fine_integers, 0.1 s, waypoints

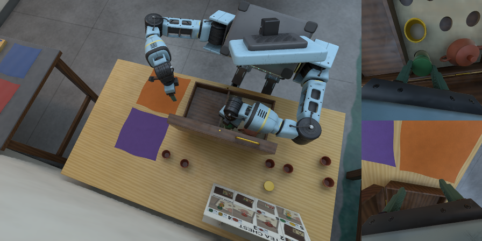R 438 -331 136, -5 7 -100, -82 -58 0, 87. L 451 7 84, 1 -1 -100, 21 98 0, 47. Base. Camera 865 98 1222, -26 -27 -93, -49 86 -11
43813,-33123,13619,-27476,14258,1195,8662,45127,653,8378,3332,31169,-72,4674,0,0,0

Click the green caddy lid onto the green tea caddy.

43819,-33043,13620,-27478,14256,1195,8662,45241,699,8160,3324,31158,-79,3676,2,20,1
